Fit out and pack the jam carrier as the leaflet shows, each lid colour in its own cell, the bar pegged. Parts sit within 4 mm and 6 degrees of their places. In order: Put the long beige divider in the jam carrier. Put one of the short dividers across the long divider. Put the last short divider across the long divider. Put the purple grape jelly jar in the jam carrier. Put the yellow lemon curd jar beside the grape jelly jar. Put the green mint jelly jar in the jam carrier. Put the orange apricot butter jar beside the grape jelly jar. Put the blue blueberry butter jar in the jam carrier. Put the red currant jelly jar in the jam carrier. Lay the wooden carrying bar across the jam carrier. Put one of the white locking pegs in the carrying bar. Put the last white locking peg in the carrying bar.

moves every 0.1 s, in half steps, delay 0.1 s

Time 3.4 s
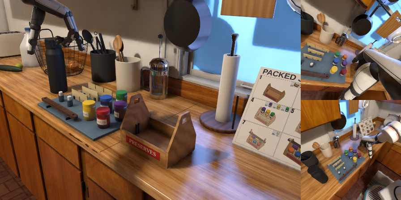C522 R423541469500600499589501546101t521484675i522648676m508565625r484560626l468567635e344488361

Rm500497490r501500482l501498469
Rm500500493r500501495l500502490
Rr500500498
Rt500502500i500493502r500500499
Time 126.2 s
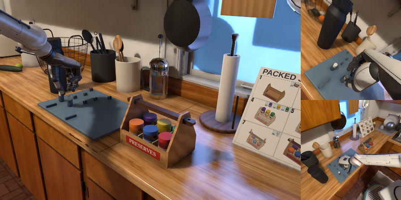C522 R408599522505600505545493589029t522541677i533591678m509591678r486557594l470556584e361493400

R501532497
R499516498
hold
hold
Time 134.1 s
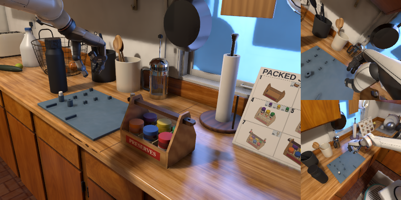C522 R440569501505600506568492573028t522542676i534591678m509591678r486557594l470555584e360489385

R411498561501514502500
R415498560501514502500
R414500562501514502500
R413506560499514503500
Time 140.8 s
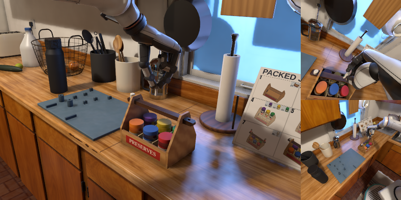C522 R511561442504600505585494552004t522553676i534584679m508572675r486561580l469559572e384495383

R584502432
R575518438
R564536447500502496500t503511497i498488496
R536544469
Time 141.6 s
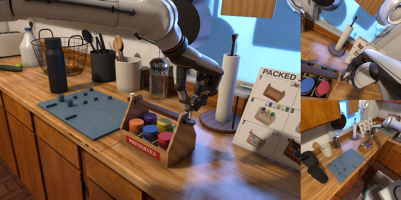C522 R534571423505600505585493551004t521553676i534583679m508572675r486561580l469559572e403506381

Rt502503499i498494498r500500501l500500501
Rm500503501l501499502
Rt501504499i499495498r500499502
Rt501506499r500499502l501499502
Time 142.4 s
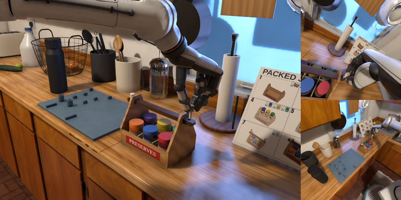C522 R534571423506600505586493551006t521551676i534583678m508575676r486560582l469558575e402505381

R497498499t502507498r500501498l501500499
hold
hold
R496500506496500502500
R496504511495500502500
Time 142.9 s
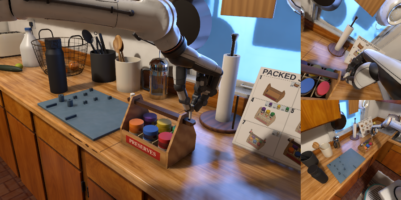C522 R534571423505600505586493551006t521551676i534583679m508574677r486561580l469559573e402505381

R495508509i499493498
R496512502t502506499
R497514499
R498514501
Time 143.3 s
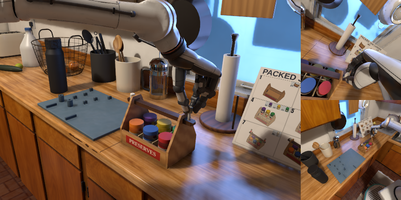C522 R533573425504600503586495551006t521551677i534583679m508574677r486561580l469559573e403506382

R498518501t502506498i499494498r500500501
R497522499t502505498i499495498m500501500r500499501l501500501
R497520499r500499502l501499502
R497514499t502504499r500499502
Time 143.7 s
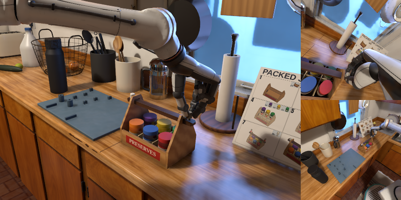C522 R533578425504600503586495551007t521551676i534583678m508575677r486560581l469559574e403506382

R497508499t502507499i498494499m500499500
Rt502509498i498493498r500501499l500501499
Rt502510497m500498499r499501498
Ri499492497m500498499r499501497l500501498
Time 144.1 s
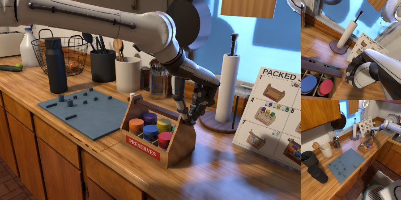C522 R533579425504600503586495551006t521552677i534583679m508574677r486560582l469559574e403506382

Rt502505499i499495499m501500500
Rt501501500i499498500m500501501r501500500l501500500
R499498498t500499500i499500500r501500502l500500501
Rt500499500i500501500m499502500
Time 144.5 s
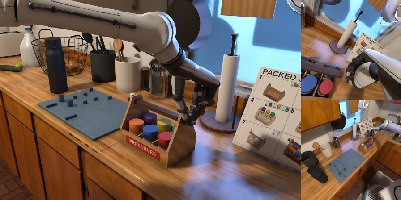C522 R533579425504600503586495551006t521551677i534584679m509574677r486560581l469559573e403506382

R497498499t500498500i500502500m500503500
Rt500497500i500503500m500504500
R498492501t501494500i500505499m500508500r500499502l501499502
R498474501t501490500i500509499m500515501r499500504l501498505
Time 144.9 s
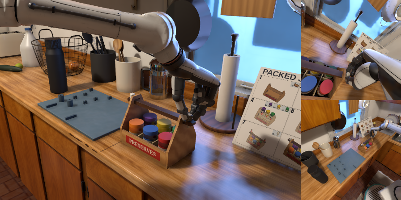C522 R533579425504600503586495551013t521548677i534586679m508578677r486560582l469559574e403506382

R497450499t500486500i500513499m500519501r500497508l500499505
R492426492t500484500i500515500m501520501l501498506
R485414485t500486500i500513500m501516501r500497505l501498505
R471416469r500500503l501498504
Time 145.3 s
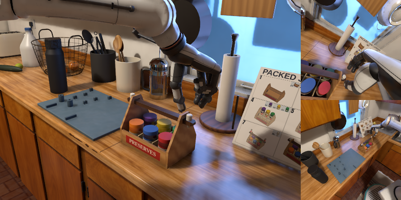C522 R533568424505600503586495551048t521532677i534602678m509600678r486557590l469556581e402505382

R457430453i500503500r500500503l500500502
R448454442l500500502
R445476441
R457492451
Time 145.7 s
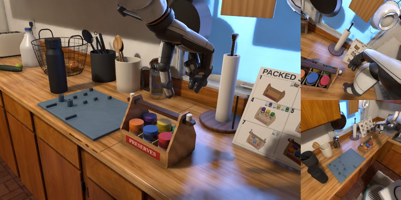C522 R524555414505600503586494551060t521526677i534607678m509607678r486557593l469555584e393499378

R470498467
R484502483
hold
hold
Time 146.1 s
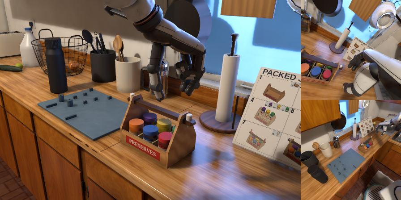C522 R518554408505600503586494551060t521525677i534607678m509607678r486557594l469555585e386495375

R497498499498500501500
hold
hold
hold
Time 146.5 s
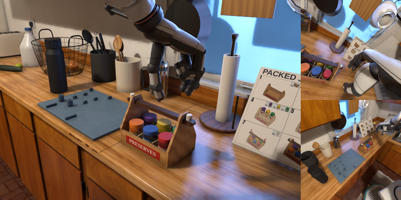C522 R518554408504600502586495551060t521525677i534607678m509607678r486557594l469555585e386495375

hold
hold
hold
hold
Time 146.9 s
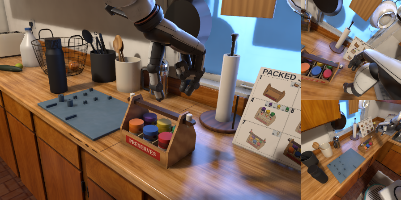C522 R518555408504600502586495551060t521525677i534607678m509607678r486557594l469555585e387495375

hold
hold
hold
hold
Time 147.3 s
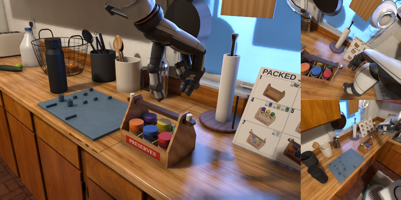C522 R518555408504600502586495551060t521525677i534607678m509607678r486557594l469555585e387495375

done
